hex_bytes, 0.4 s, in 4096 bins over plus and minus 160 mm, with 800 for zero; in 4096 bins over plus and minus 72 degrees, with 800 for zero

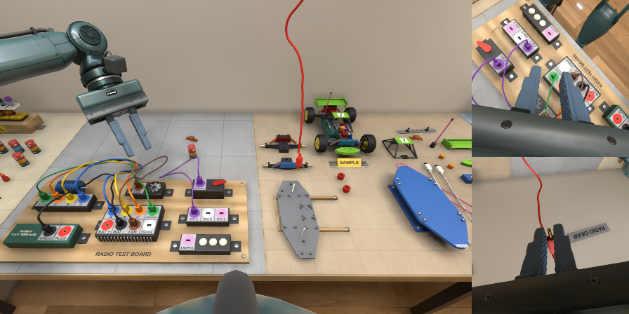R 151 -66 347, -43 72 55, -89 -22 -40, 10. L -195 300 349, 40 76 -50, -79 1 -62, 24. Base. Head 0 43. Camera 1293, 0 68 73, 100 0 0

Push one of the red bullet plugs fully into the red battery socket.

62898BA3A7EB7A369FFFF800800800800800800C85800800800800800
